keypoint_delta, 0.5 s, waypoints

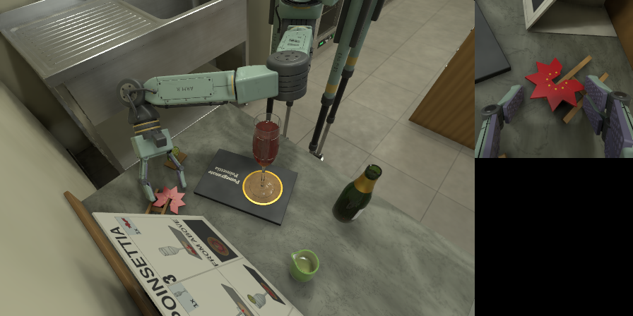R -206 545 321, 21 73 -65, -79 -26 -55, 76. Base. Camera 1434, -3 80 60, 100 4 0

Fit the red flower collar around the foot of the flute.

R500500500481493486520506514 B500500500
